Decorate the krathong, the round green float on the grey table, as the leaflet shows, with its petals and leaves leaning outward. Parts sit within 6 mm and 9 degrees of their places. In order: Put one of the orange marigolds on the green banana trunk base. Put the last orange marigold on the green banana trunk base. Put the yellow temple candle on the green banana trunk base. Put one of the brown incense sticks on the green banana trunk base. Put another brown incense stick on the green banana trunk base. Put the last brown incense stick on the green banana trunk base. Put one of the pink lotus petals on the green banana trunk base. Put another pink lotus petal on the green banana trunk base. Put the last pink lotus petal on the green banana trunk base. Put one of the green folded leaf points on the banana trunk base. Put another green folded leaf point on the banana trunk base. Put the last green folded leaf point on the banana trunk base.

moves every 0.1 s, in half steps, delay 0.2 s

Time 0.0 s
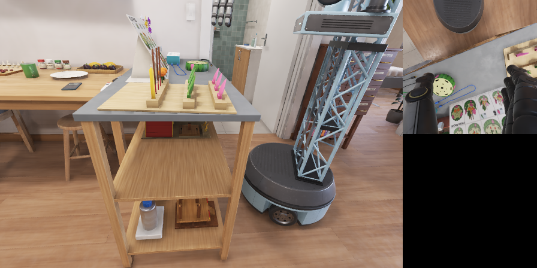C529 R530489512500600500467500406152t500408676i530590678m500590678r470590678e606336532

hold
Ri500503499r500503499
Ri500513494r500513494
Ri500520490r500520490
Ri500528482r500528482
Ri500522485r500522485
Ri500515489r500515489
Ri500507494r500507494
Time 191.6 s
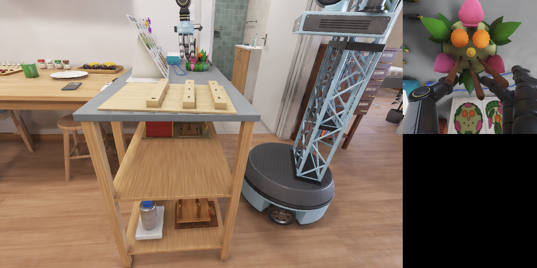C529 R482532565508600498508498400048t500463675i530599675m500534678r470608670e556381559

R500494500i500519487r500512491
R497486501i500518487m500502500r500510492
R493468500r500507494
R489446498i500509493r500505496
R489422498t500496500i500506495m500504500r500505496
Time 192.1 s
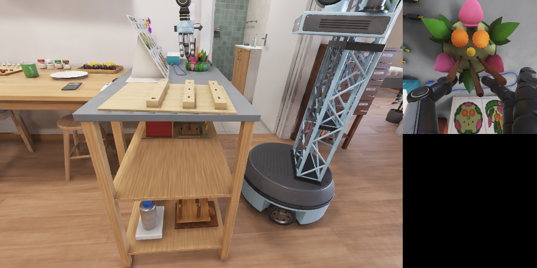C529 R482531565508600498508498400053t500460675i530613667m500537678r470616664e556380559

R493402496t500493500m500507500
R511396495t500490500i500505496m500510500r500505496e545442480
R531402494t500488500i500508493m500512500r500504496e555436479
R544422491t500487500m500512500e554440484
R545444494i500505496r500504496e547452488
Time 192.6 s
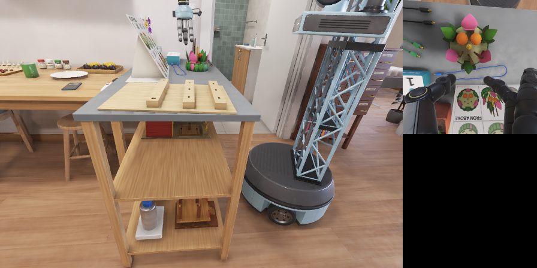C529 R480514564507600498508498400062t500457675i530618663m500542678r470621661e564369556

R537464496r500503497
R527472496
R517478497
R509486497r500503497
R503494499
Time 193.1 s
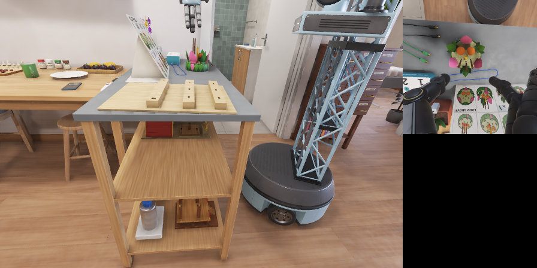C529 R490497562507600498508498400088t500443676i530625657m500555678r470620661e575358552

R500498500r500503497
Rr500503497
Rr500503497
R501498498r500503497
Rr500503497
hold
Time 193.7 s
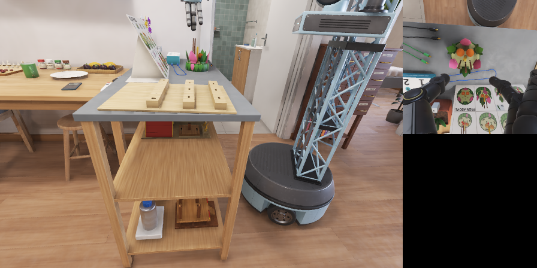C529 R491495562508600498508498400089t500443675i530625657m500555678r470618663e577356552

Rr500505496
hold
hold
Rr500505496
Rr500505496
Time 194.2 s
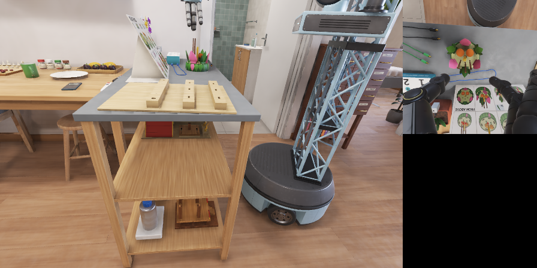C529 R491495562508600498508498400089t500443675i530625657m500555678r470618663e577356552

hold
hold
Rr500502498
hold
hold
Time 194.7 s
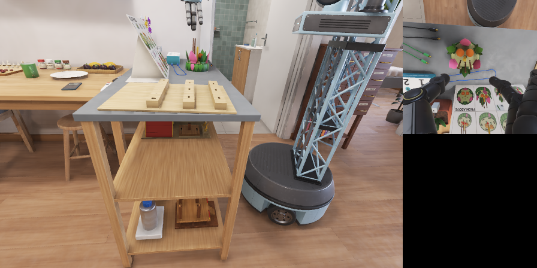C529 R491495562508600498508498400089t500443675i530625657m500555678r470623659e577356552

hold
hold
hold
hold
hold
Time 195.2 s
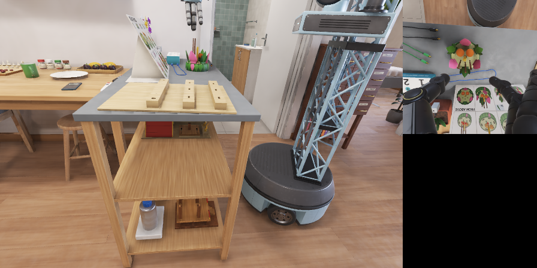C529 R491495562508600498508498400089t500443675i530625657m500555678r470623659e577356552

done
